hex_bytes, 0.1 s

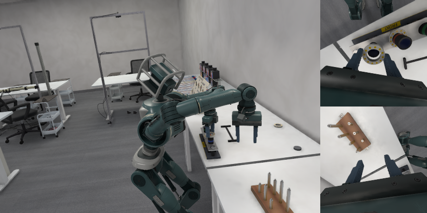R 314 479 873, 1 100 1, -95 1 32, 55. L 232 617 1240, -1 100 1, 58 0 82, 55. Base. Camera 747, -3 32 95, 99 11 0

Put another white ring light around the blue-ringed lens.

8008008008008008007FE8017FE81E800800800984800800800
